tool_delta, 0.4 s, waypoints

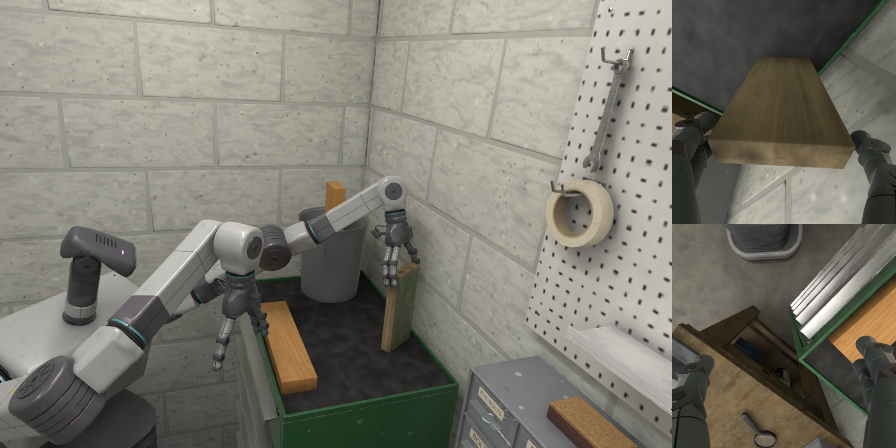R -166 589 833, 0 100 0, 45 0 89, 126, tips 0 -75 146, 12 74 147, -12 74 147. L 224 548 1144, 23 96 -19, 63 0 78, 124, tips 0 71 145, 12 -70 146, -12 -70 146. Camera 772, 2 34 94, 100 -6 0

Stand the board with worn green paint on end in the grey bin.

R500500500 L501500499500500500484t500494500i500510500m500511500
